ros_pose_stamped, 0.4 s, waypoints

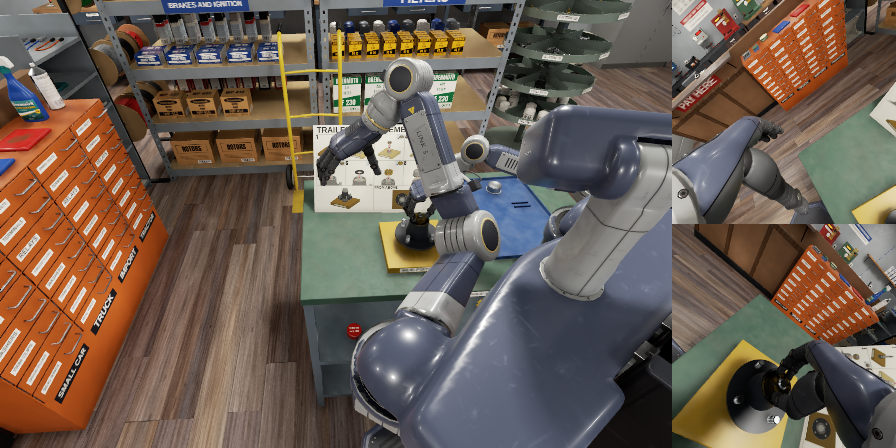R 461 -231 141, 0 0 -100, 50 87 0, 23, tips 14 28 124, 23 67 125, 5 66 125, -10 40 59, -21 40 53. L 484 6 376, 2 -10 -99, -56 -82 8, 96, tips 15 12 123, 21 -106 124, 4 -106 125, -13 -107 122, -28 -104 102. Base. Camera -29 370 813, 61 -39 -69, -55 -84 -2
right_pose: {position: {x: 0.4614, y: -0.2312, z: 0.1414}, orientation: {x: -0.257, y: -0.966, z: 0.002, w: 0.000}}
right_gripper: {position: 0.0235}
right_thumb: {thumb_x: 0.0142, thumb_y: 0.0277, thumb_z: 0.1240}
right_index: {index_x: 0.0231, index_y: 0.0667, index_z: 0.1251}
right_middle: {middle_x: 0.0047, middle_y: 0.0657, middle_z: 0.1248}
right_ring: {ring_x: -0.0100, ring_y: 0.0402, ring_z: 0.0586}
right_little: {little_x: -0.0213, little_y: 0.0399, little_z: 0.0533}
left_pose: {position: {x: 0.4836, y: 0.0055, z: 0.3756}, orientation: {x: 0.954, y: -0.295, z: 0.024, w: 0.047}}
left_gripper: {position: 0.0960}
left_thumb: {thumb_x: 0.0150, thumb_y: 0.0120, thumb_z: 0.1231}
left_index: {index_x: 0.0211, index_y: -0.1056, index_z: 0.1242}
left_middle: {middle_x: 0.0040, middle_y: -0.1062, middle_z: 0.1253}
left_ring: {ring_x: -0.0126, ring_y: -0.1069, ring_z: 0.1215}
left_little: {little_x: -0.0282, little_y: -0.1044, little_z: 0.1022}
base: {forward: 0.0000, left: 0.0000, turn_left: 0.000}

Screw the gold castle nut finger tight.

right_pose: {position: {x: 0.4616, y: -0.2307, z: 0.1406}, orientation: {x: -0.563, y: -0.827, z: 0.002, w: 0.001}}
right_gripper: {position: 0.0055}
right_thumb: {thumb_x: 0.0195, thumb_y: 0.0649, thumb_z: 0.1071}
right_index: {index_x: 0.0208, index_y: 0.0469, index_z: 0.1181}
right_middle: {middle_x: 0.0049, middle_y: 0.0469, middle_z: 0.1166}
right_ring: {ring_x: -0.0100, ring_y: 0.0410, ring_z: 0.0571}
right_little: {little_x: -0.0216, little_y: 0.0414, little_z: 0.0506}
left_pose: {position: {x: 0.4841, y: 0.0053, z: 0.3754}, orientation: {x: 0.954, y: -0.295, z: 0.025, w: 0.047}}
base: {forward: 0.0001, left: -0.0001, turn_left: -0.001}
